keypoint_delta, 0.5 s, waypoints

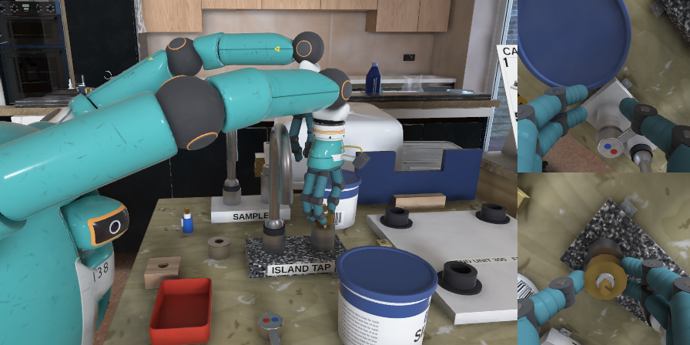R 126 305 728, 0 100 0, -64 0 -77, 30, tips 0 -24 145, 12 23 147, -12 24 147. L 107 237 925, 0 100 0, -64 0 -77, 29, tips 0 23 146, 12 -23 147, -12 -23 147. Base. Camera 1395, 0 30 96, 100 0 0

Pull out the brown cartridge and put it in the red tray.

R499495499456500497542501507t500518493i500485495m500485495 L499500500498500497503500504t500500500i500500500m500500500 B500500500
